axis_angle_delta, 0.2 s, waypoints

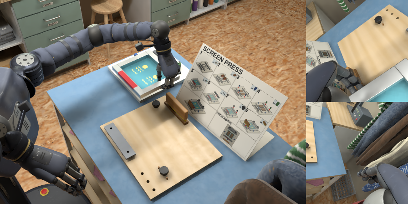R 362 -200 1199, 0 0 -100, 100 0 0, 96, tips 15 -12 123, 21 106 124, 4 106 125, -13 107 122, -28 104 102. L 553 370 1039, -19 13 -97, -67 71 23, 20, tips 15 -28 124, 23 -63 125, 6 -63 125, -10 -42 56, -22 -41 51. Base. Camera 659 -585 1933, -10 68 -72, 99 15 0

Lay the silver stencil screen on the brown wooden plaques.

right position: 0.0 -0.1 0.0; thumb: 0.0 0.0 0.0
left position: -1.1 5.3 -0.3; rotation: -0.17 0.99 -0.02 1.0; gripper: 0.5; thumb: 0.3 -3.4 -1.5; index: -0.2 1.7 -0.6; middle: 0.0 1.5 -0.6; ring: 0.0 0.1 0.1; little: 0.1 0.1 0.1
base: 0.0 0.0 0.0
